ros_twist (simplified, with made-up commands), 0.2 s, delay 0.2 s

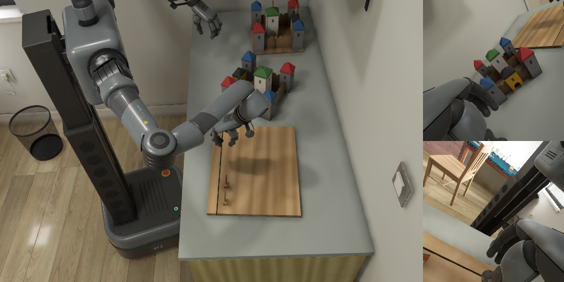R 380 -339 139, 0 1 -100, -86 51 1, 20, tips 17 29 123, 25 66 124, 6 65 124, -13 40 67. L 488 231 192, 1 0 -100, -67 74 -1, 45, tips 17 -16 123, 26 -78 124, 6 -78 124, -15 -78 121. Base. Camera 155 -1202 1232, 13 63 -77, 95 -29 -8

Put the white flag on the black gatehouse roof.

right_twist: {linear: {x: -0.080, y: -0.223, z: -0.022}, angular: {x: -0.02, y: 0.00, z: 0.20}}
right_gripper: {position: 0.021}
right_thumb: {thumb_x: 0.000, thumb_y: 0.000, thumb_z: 0.000}
right_index: {index_x: 0.000, index_y: 0.000, index_z: 0.000}
right_middle: {middle_x: 0.000, middle_y: 0.000, middle_z: 0.000}
right_ring: {ring_x: 0.000, ring_y: 0.000, ring_z: 0.000}
left_twist: {linear: {x: 0.000, y: 0.000, z: 0.000}, angular: {x: 0.00, y: 0.00, z: 0.00}}
left_gripper: {position: 0.046}
left_thumb: {thumb_x: 0.000, thumb_y: 0.000, thumb_z: 0.000}
left_index: {index_x: 0.000, index_y: 0.000, index_z: 0.000}
left_middle: {middle_x: 0.000, middle_y: 0.000, middle_z: 0.000}
left_ring: {ring_x: 0.000, ring_y: 0.000, ring_z: 0.000}
cmd_vel: {linear: {x: 0.000, y: 0.000}, angular: {z: 0.00}}
